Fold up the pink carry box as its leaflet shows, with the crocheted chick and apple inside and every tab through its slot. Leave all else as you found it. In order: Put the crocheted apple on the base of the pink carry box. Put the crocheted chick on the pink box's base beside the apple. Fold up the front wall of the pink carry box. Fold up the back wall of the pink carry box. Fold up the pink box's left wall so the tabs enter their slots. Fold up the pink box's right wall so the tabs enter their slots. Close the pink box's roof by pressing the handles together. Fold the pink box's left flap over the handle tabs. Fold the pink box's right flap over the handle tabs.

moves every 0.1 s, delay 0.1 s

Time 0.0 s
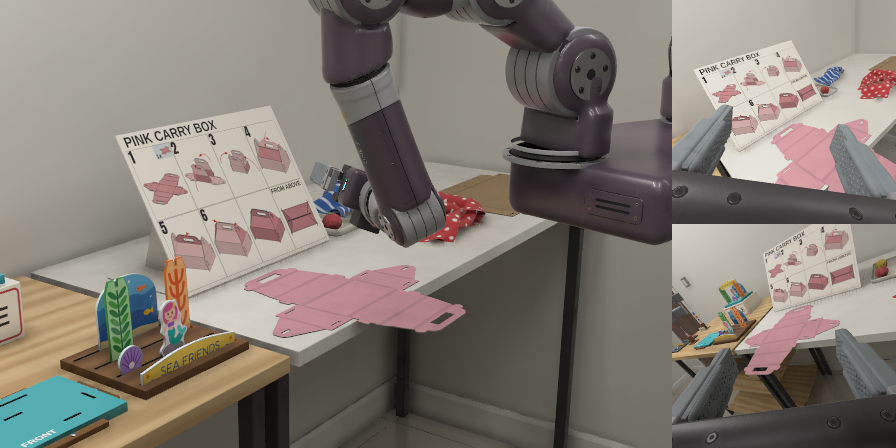C516 R613600636401507511512529595094e694535653 L508579571471507596590537524094e507510507

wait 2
R501503503501499497500
R502509507501498493500
R504514511502497490500
R506519518504496486500
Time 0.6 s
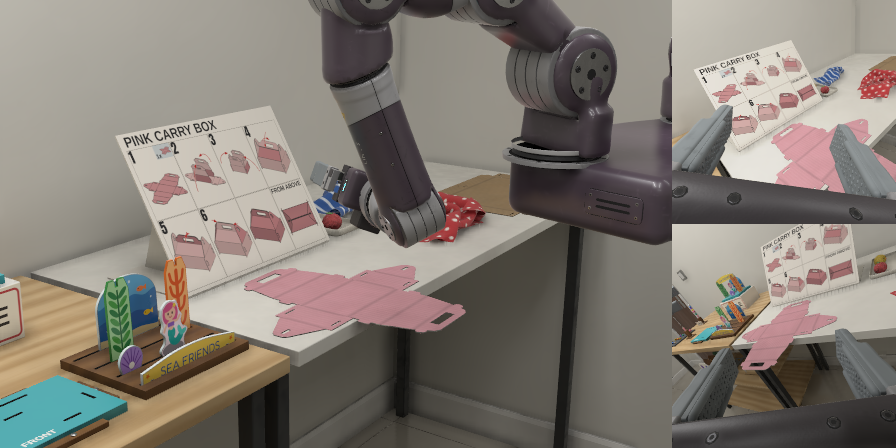C516 R614602638401514509512527596094e691532656 L508579571471507596590537524094e507510507

R507522524506495482500 L500499500
R508522532507494479500
R508520541510494476500
R505516551513495475500
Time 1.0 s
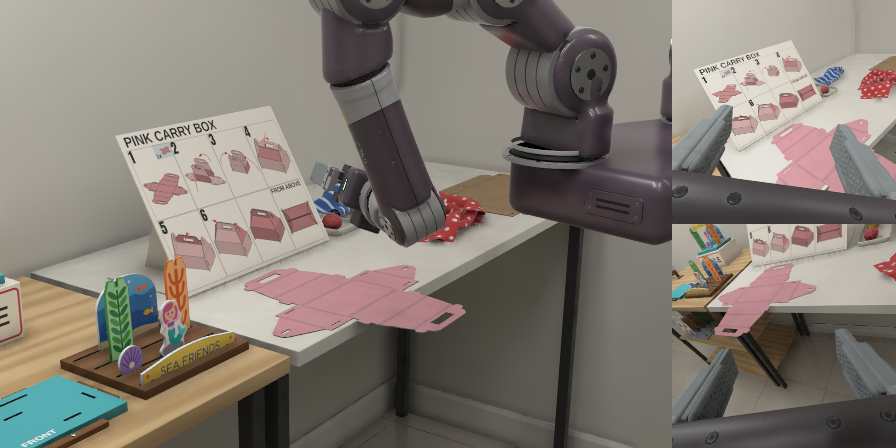C516 R617611648407536503510517598094e682524662 L508579571471507596590537524094e507510507

R502510562516496474500
R498502574520498472500
R495495582522501472500
R498491579522505474500
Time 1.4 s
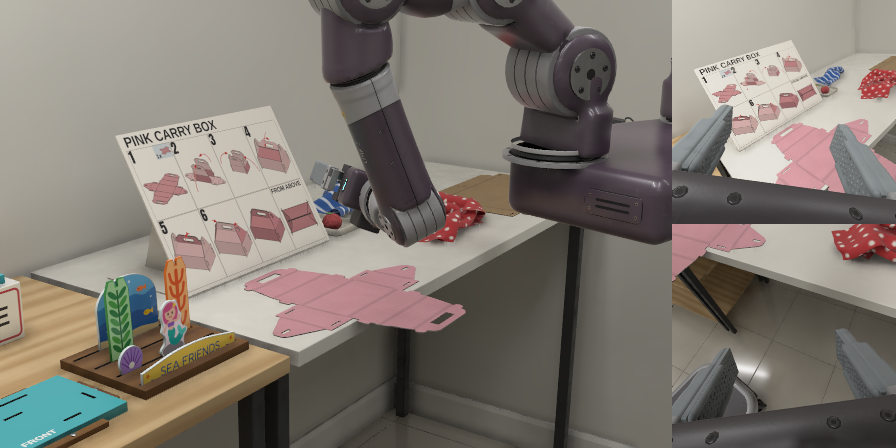C516 R618616675428569510505490599094e660507668 L508579571471507596590537524094e507510507

R506491570519508475500
R515494558514511477500
R521497545510512478500
R523500533505512480500
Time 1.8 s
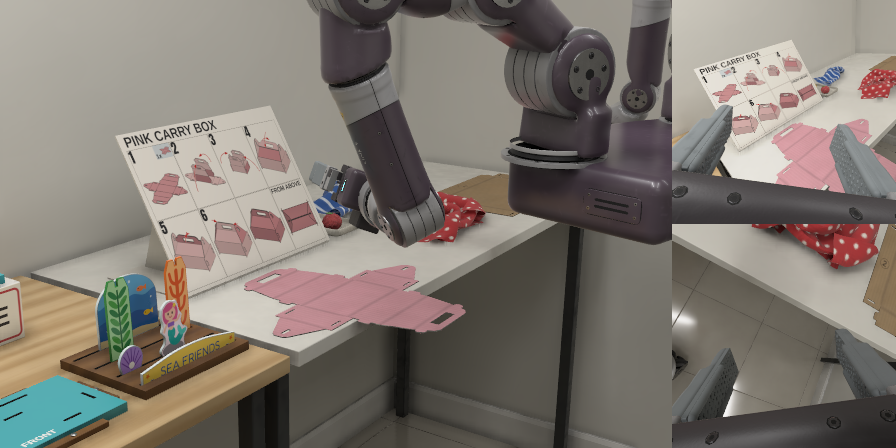C516 R621613709464585539506461592094e641498665 L507579571471507596590537524094e507510507

R521502521499512483500
R514503510495512486500
R504502502492510490500
R494502495489508496500
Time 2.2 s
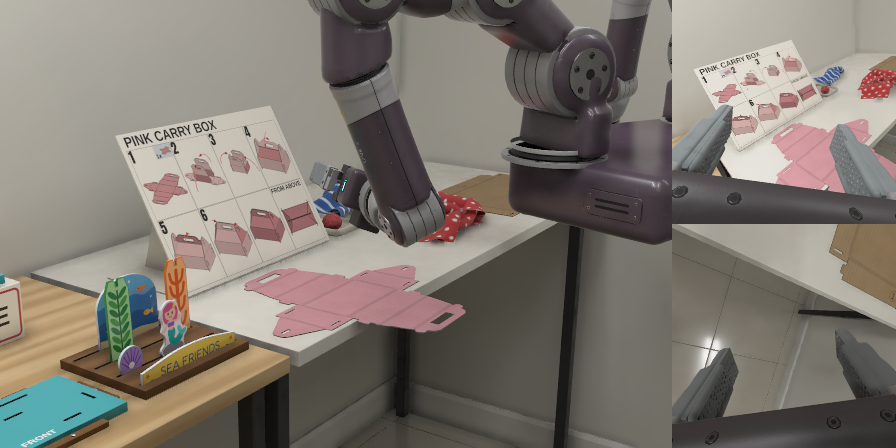C516 R627614716492592539512462592094e635499663 L508579571471507596590537524094e507510507

R484501492488507501500
R473500491488505505500
R463497491488502510500
R452493491489501515500
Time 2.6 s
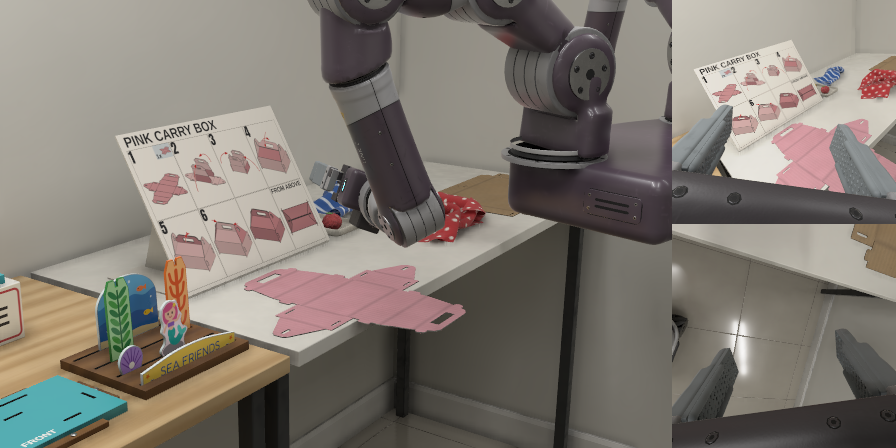C516 R621615714495596526519475595094e630497667 L507579571471507596590537524094e507510507

R450489493492500516500
R451486496494499516500
R452484500496498517500
R456483502498498517500
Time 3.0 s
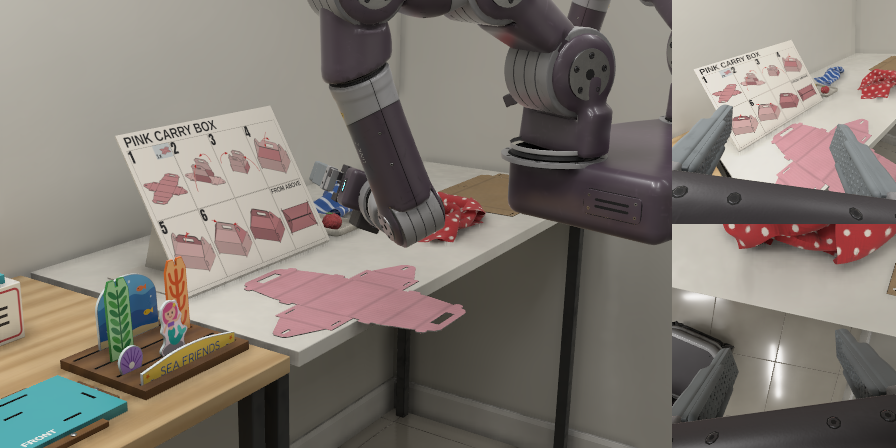C516 R599611711473595513523493597094e625498666 L507579571471507596590537524094e507510507

R461482503500499516500
R467482503501499514500
R474484503501499512500
R481488503501499509500
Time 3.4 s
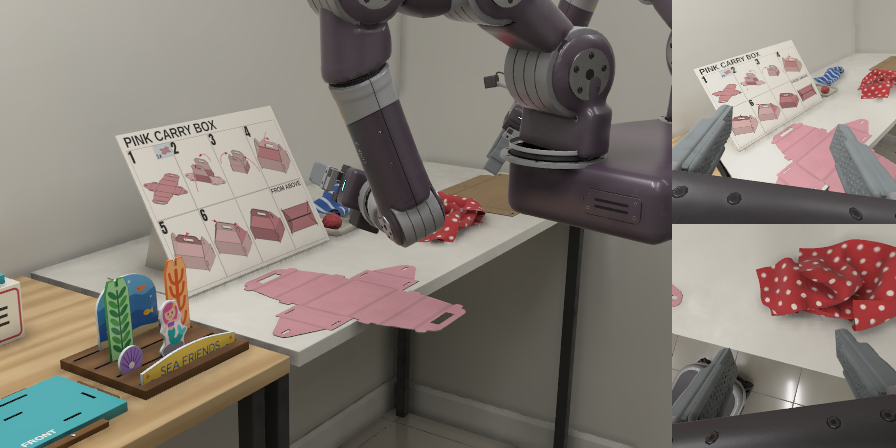C516 R581604712452587511521499598094e622498665 L507579571471507596590537524094e507510507

R488492502501500506500
R495495501
R500498500500500501500
hold
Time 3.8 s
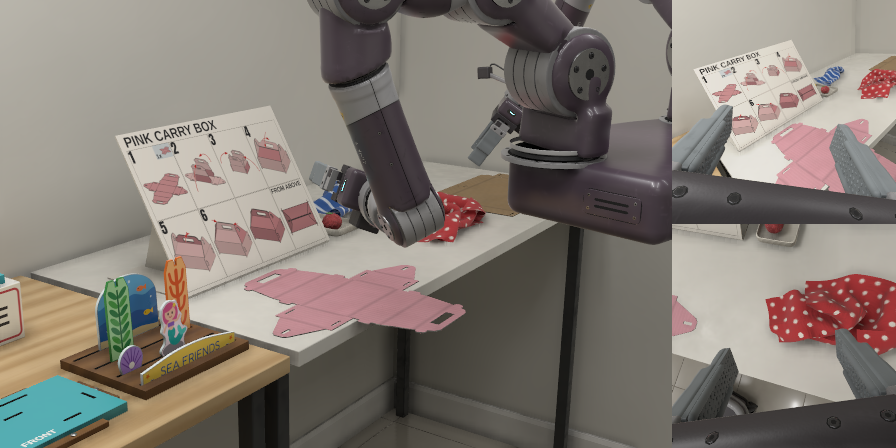C516 R574600713444582512521500598094e621499665 L507579571471507596590537524094e507510507

hold
R501499500
hold
L500501501499500501500
L498503503497500503500
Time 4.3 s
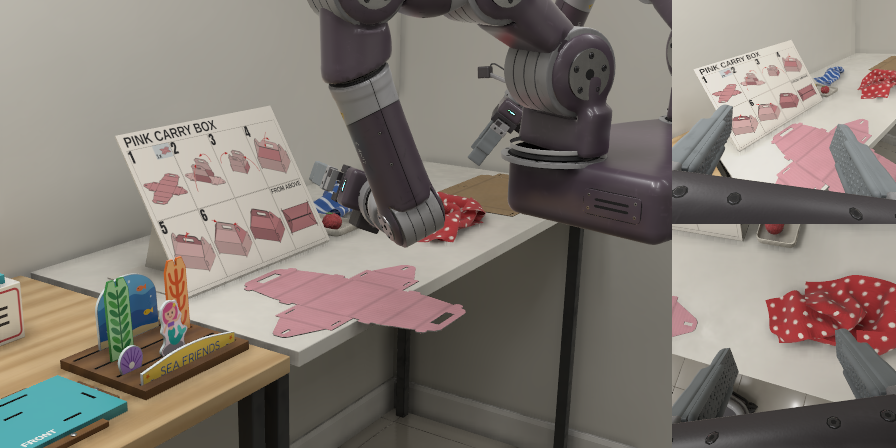C516 R574600713444582512521500598094e621499665 L507579571471507596590537524094e507510507

L496506506494501505500
L494508509492502507500
L492511511490502509500
L491513513488502511500
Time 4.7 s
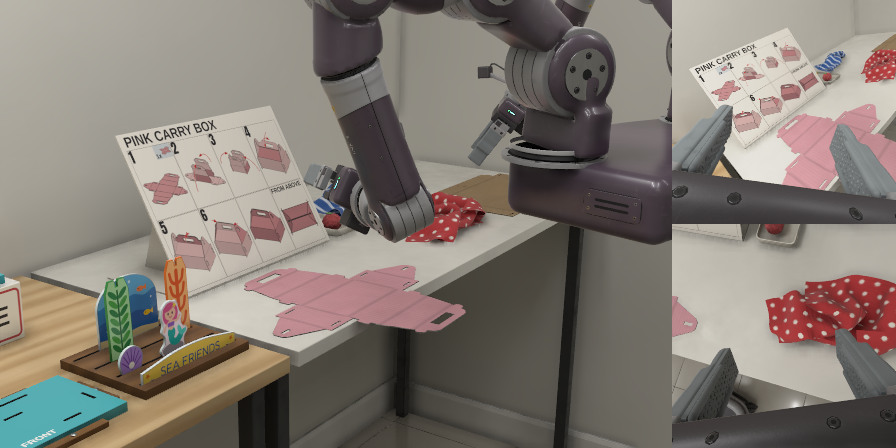C516 R574600713444582512521500598094e621499665 L504583576472516595585549517094e505508514

L490514516486503513500
L488515519484504516500
L487515522482505518500
L487515525481505520500
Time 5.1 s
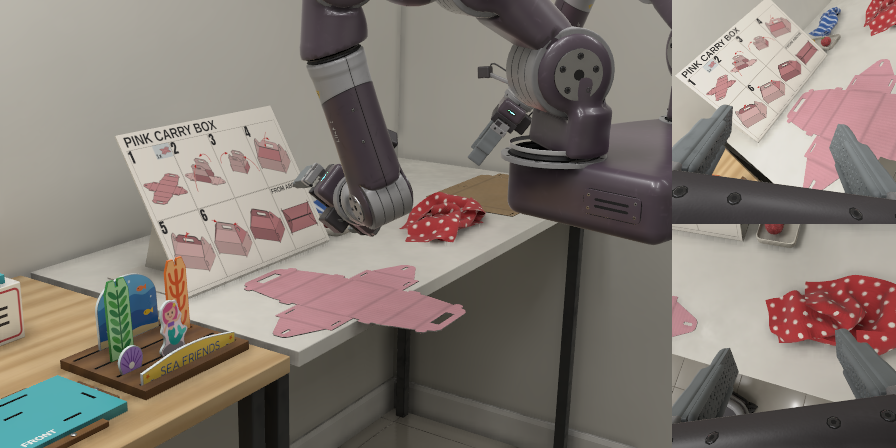C516 R574600713444582512521500598094e621499665 L499589583473529592574567501094e503506525

L488514529481506522500
L489512532480508524500
L490509535479509525500
L494506538479510526500
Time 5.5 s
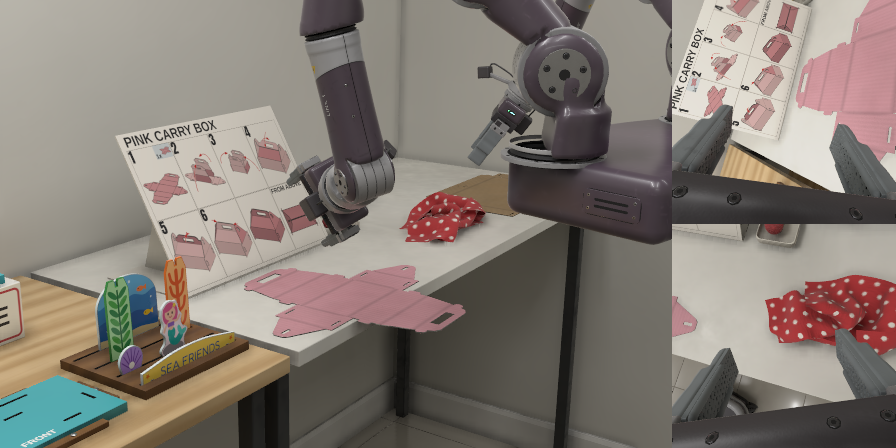C516 R574600713444582512521500598094e621499665 L493596599469546583541585468094e507501551

L498503541480511527500
L502500543481510526500
L506497544481507523500
L510496543483502517500
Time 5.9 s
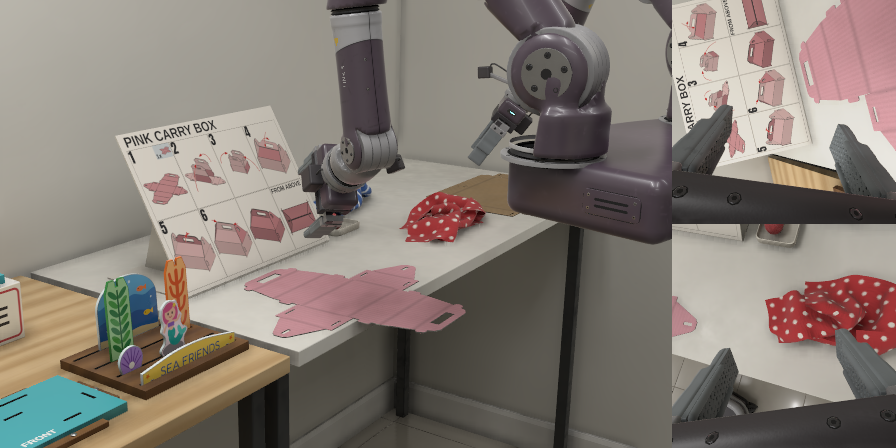C516 R574600713444582512521500598094e621499665 L493597618460556573501580440094e519496573

L516497540487495509500
L522498535492489501500
Re500501502 L530499531495484494500e549493528
L540501527498481489500e549494522
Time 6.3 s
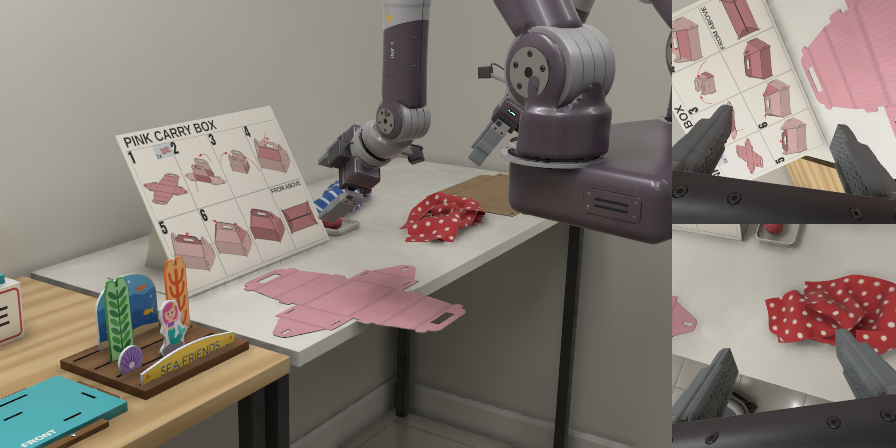C516 R575600713444582512521500598094e621499665 L501597633450563560505571430094e534493587

L552502525501481484500e548494518
Re500501501 L564503523503481481500e548494513
L576504521504482478500e549494509
L587504518504483475500e547493505
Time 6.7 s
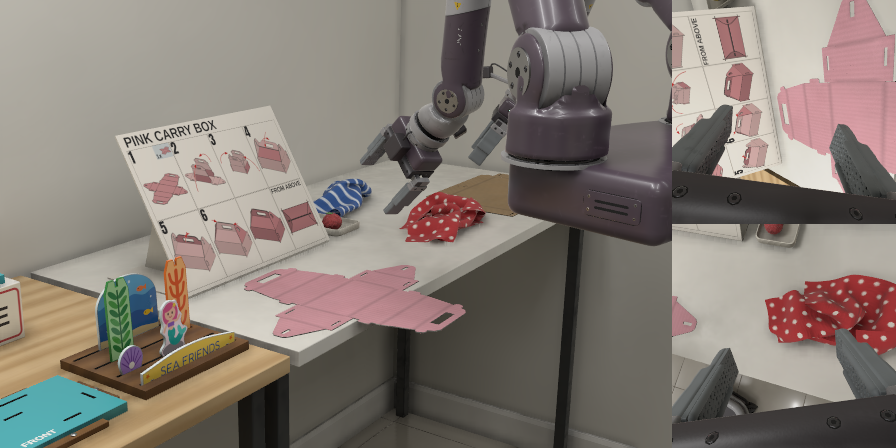C516 R575600713444582512521500598094e621498665 L531598645454576546547564439094e562490595

L594503513503485473500e545494500
Re500501501 L593503507502486472500e538496495
Re500501502 L583501502501487472500e528497493
Re500500502 L567499499500489474500e517497493
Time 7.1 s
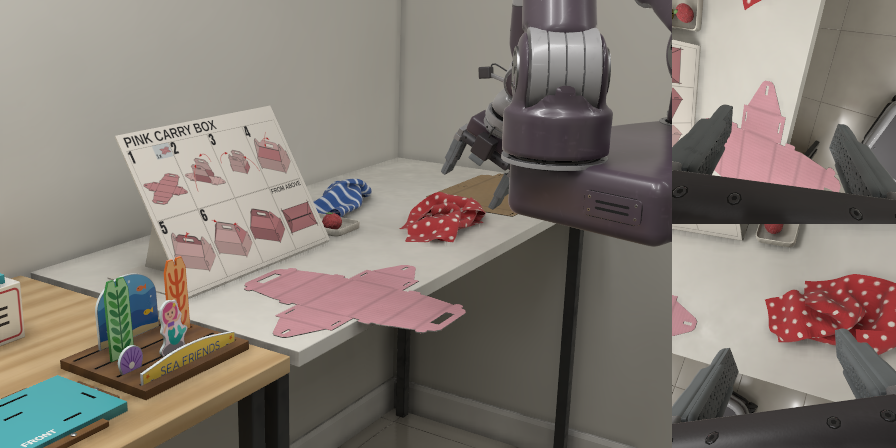C516 R575600713444582512521500598094e621498665 L571600649478589540580540456094e579487593

L548498499500490476500e506498496
Re500501502 L528496503501491478500e495499497
L510494508503491481500
L494492512505491484500
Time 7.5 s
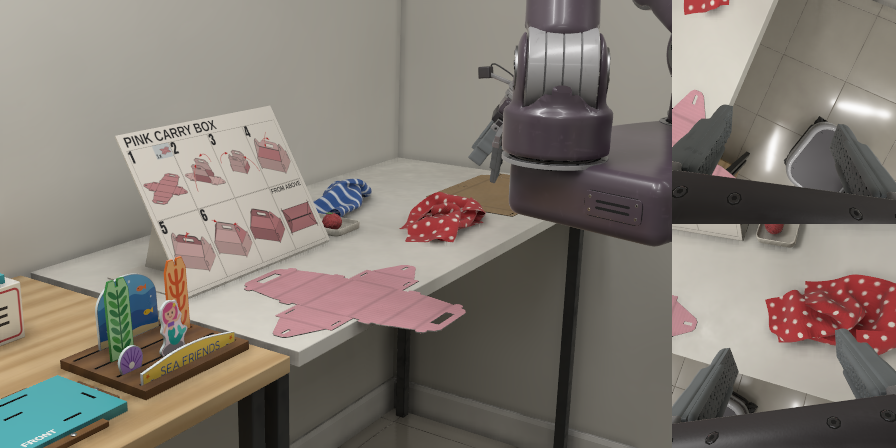C516 R575600713444582511521500598094e621498665 L586598651503591541594511469094e579487591

Re500500501 L483491514507492487500e480501499
Re500500502 L476489516509492490500e480501498
L471488516511492494500e481501497
L469488514510492497500e483501497
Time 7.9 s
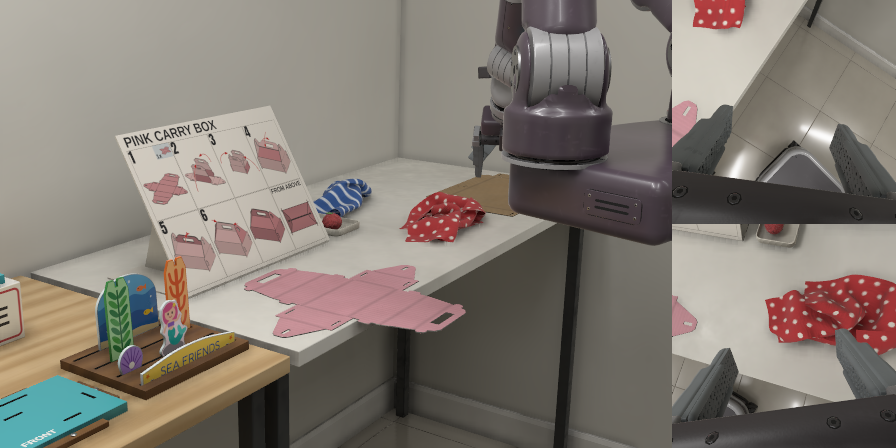C516 R575600713444582512521500598094e621498665 L577594659511584553598499481094e571487590

Re500501501 L469489512509492498500e485502497
Re500500502 L471489510509493499500e487502496
L475490507508494501500e490501497
L480493504505495501500
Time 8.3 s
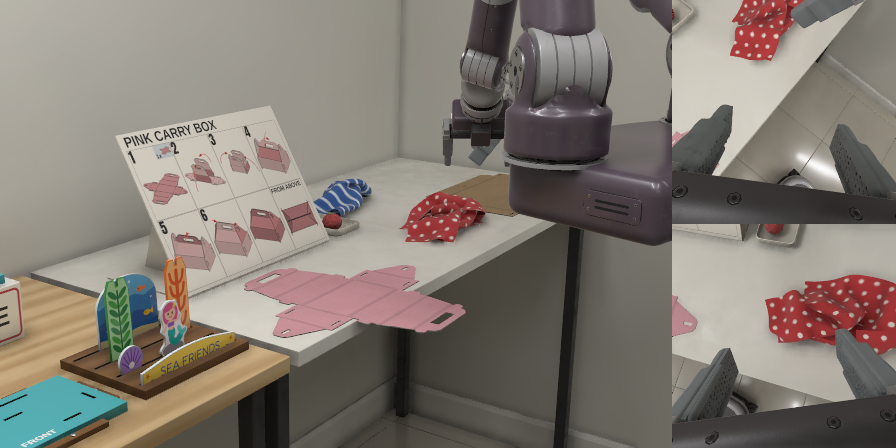C516 R575600713444582512521500598094e621498666 L566590663507577563600499490094e566487589

L485495502503496501500
L492497501502498501500
L497498500
hold
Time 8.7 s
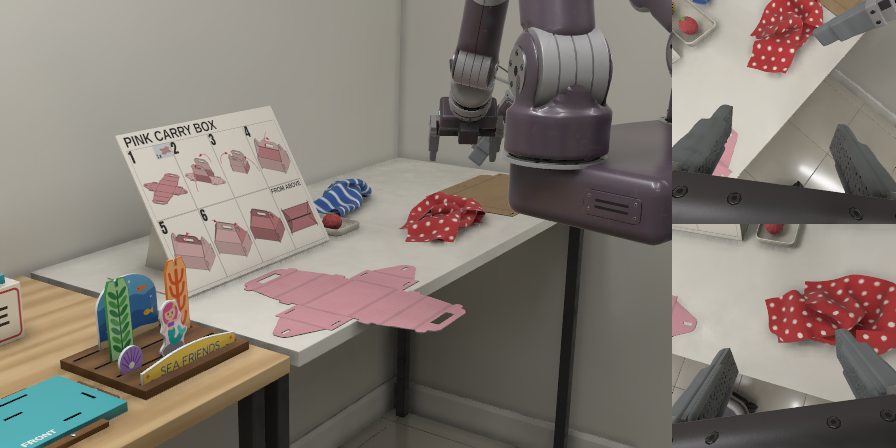C516 R575600713444582512521500598094e621498666 L560588665503575566600500495094e564487589

L500499498
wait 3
L500499498
L500498497
hold
hold
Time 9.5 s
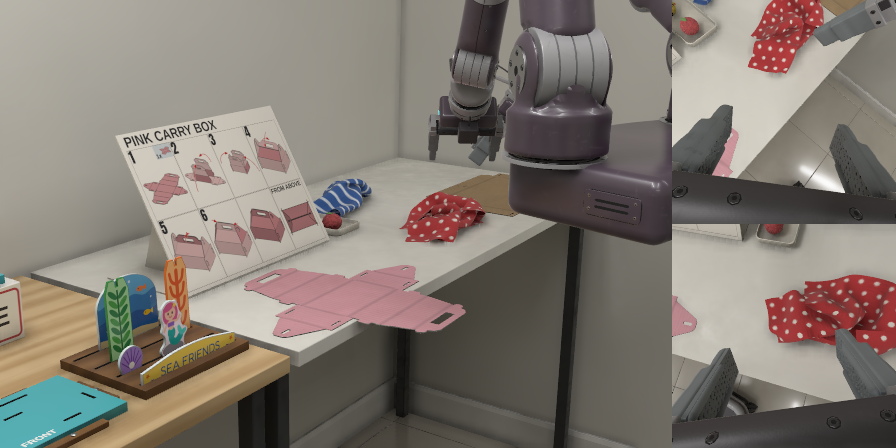C516 R575600713444582512521500598094e621498666 L560588665503575566600500495094e564487588

hold
R500501499 L500502498
R500508498e500510500 L500508498e500510500
R500516498e500518500 L500516499e500518500
R500521499e500523501 L500522499e500523501
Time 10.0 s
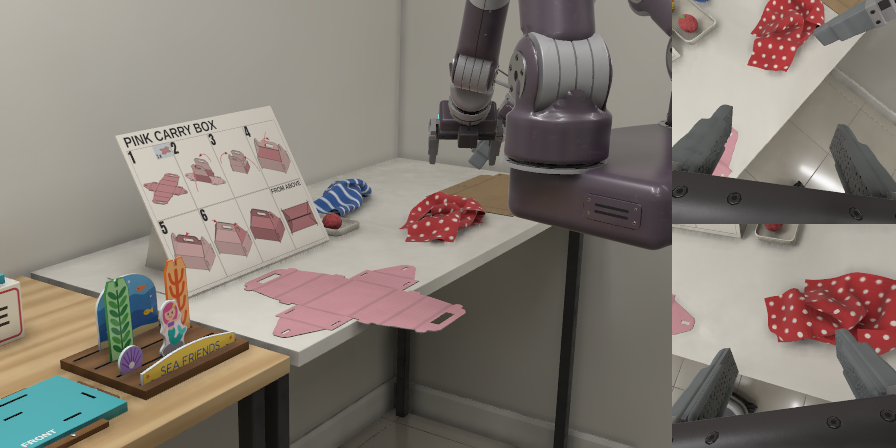C516 R575605713444582512521500598094e621502666 L560592664503575566600500495094e564491588

R500522499e500523502 L500523499e500523502
R500521498e500522501 L500521498e500522501
R500515498e500518499 L500515498e500518499
R500507498e501511499 L500507498
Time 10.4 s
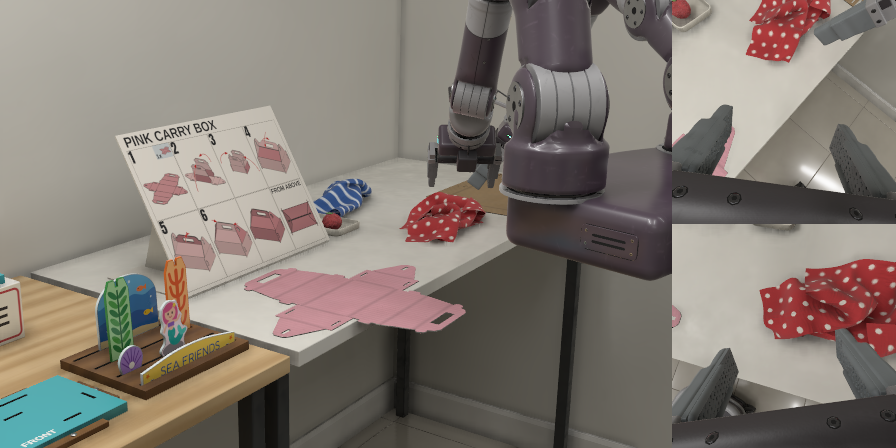C516 R575613713444582512521500598094e621509666 L560601664503575566600500495094e564499589

hold
R500498499
hold
hold
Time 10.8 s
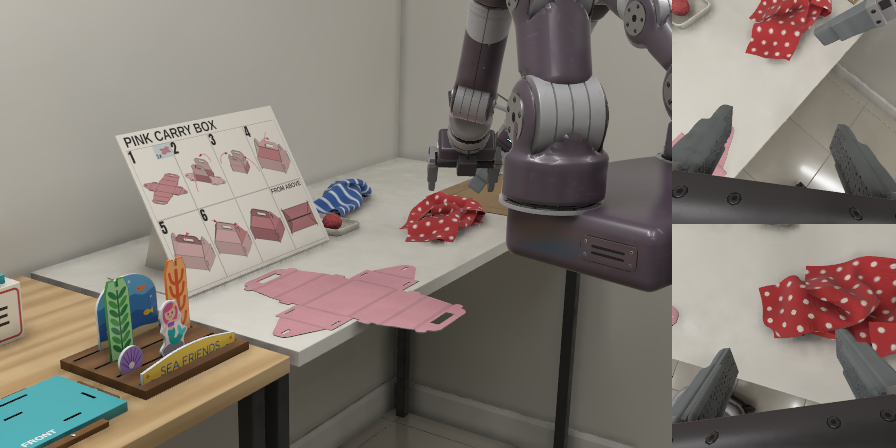C516 R575614713444582512521500598094e621512666 L560602664503575566600500495094e564501588

L500499499
B502497503
B506490509
B511482516
B516475522
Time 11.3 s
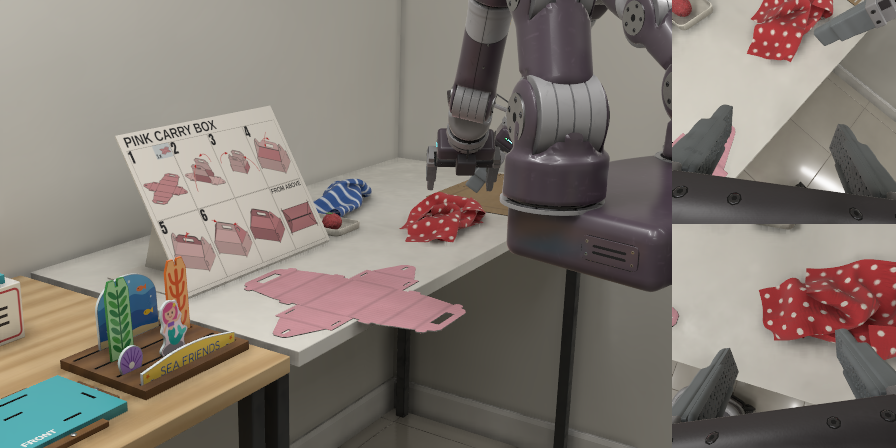C516 R573614714444582511519500598094e620512668 L559602665503574567600500496094e564501589

B520468528
B524461535
B528456540
B531451544
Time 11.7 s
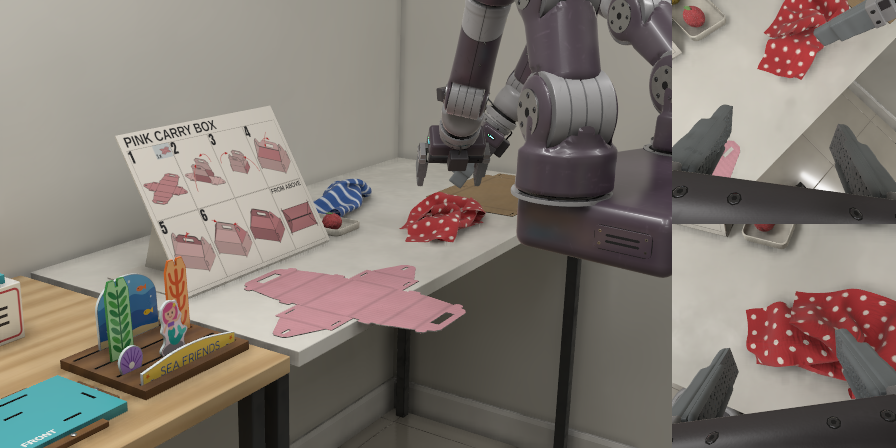C516 R565614726443582506511500599094e615512683 L555602676497575567600500504094e566501600

B534448547
B536445550
B537444551
B537443551
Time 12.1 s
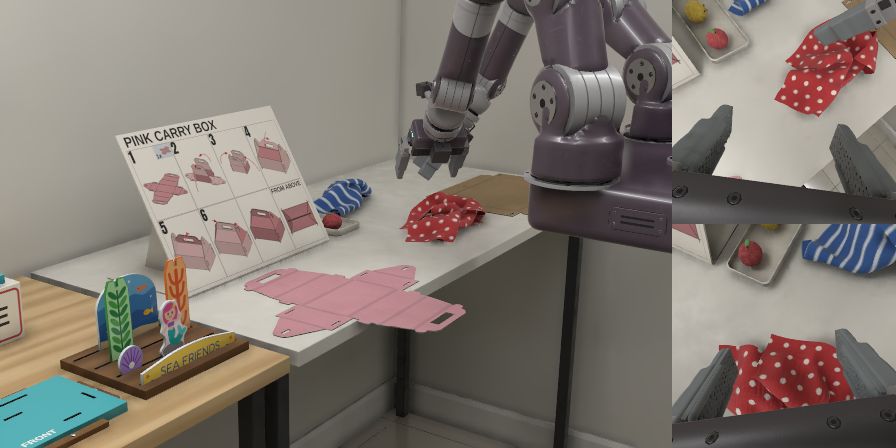C516 R548614743443582498497500600094e604512708 L546602692487575565598500519094e567501619

B537444551
B535446549
B533449546
B531452543
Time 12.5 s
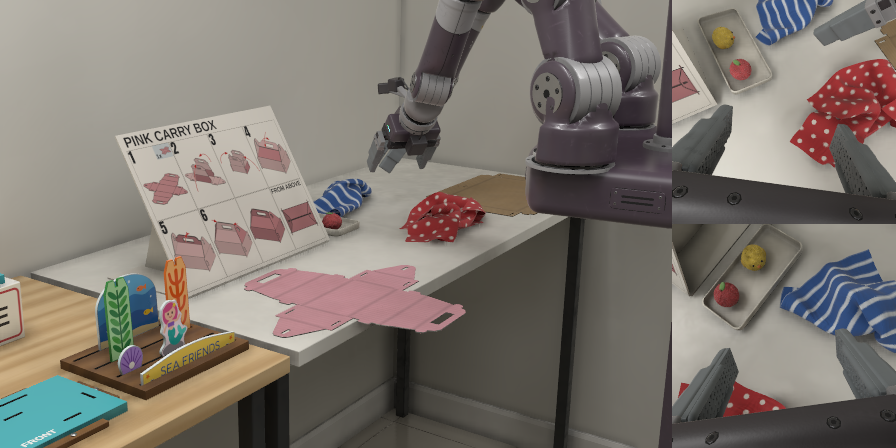C516 R527614759444582489481500598094e588512733 L532602709477575562594500534094e565501639

B528457539
B523463534
B519470527
B515477521
